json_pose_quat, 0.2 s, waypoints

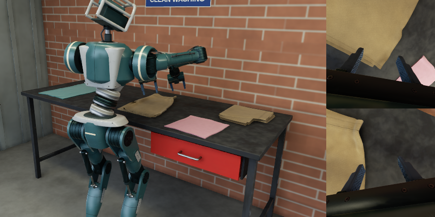R 577 -219 934, 52 -6 -85, 29 -93 24, 75. L 359 -100 938, 14 -19 -97, 25 -94 22, 75. Base. Camera -1307 -847 1377, 89 35 -29, 37 -93 3
{"right": {"position": [0.577, -0.219, 0.934], "rotation": [0.077, 0.947, 0.174, 0.260], "gripper": 0.075}, "left": {"position": [0.359, -0.100, 0.938], "rotation": [0.103, 0.984, 0.132, 0.057], "gripper": 0.075}, "base": [0.000, 0.000, 0.000]}

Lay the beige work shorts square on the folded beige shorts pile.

{"right": {"position": [0.563, -0.215, 0.932], "rotation": [0.047, 0.935, 0.235, 0.260], "gripper": 0.078}, "left": {"position": [0.370, -0.072, 0.938], "rotation": [0.060, 0.975, 0.199, 0.077], "gripper": 0.078}}
